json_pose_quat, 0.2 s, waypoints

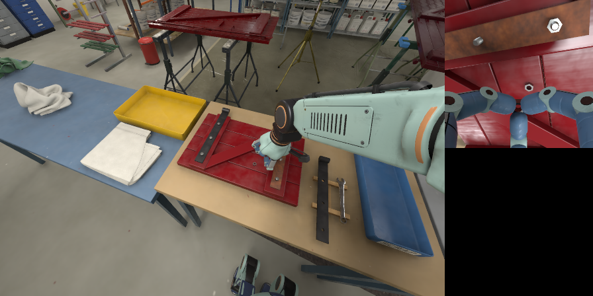R 385 248 97, 16 11 -98, -80 59 -7, 8, tips 0 -12 132, 10 5 132, -10 6 132. Base. Camera 40 244 582, 52 27 -81, 46 -89 0
{"arm": {"position": [0.385, 0.248, 0.097], "rotation": [0.098, -0.452, 0.886, 0.012], "gripper": 0.008, "thumb": [0.000, -0.012, 0.132], "index": [0.010, 0.005, 0.132], "middle": [-0.010, 0.006, 0.132]}, "base": [0.000, 0.000, 0.000]}

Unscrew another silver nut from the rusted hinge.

{"arm": {"position": [0.361, 0.274, 0.096], "rotation": [0.089, -0.259, 0.961, 0.031], "gripper": 0.000, "thumb": [0.000, -0.006, 0.128], "index": [0.000, -0.001, 0.124], "middle": [0.000, 0.000, 0.124]}}
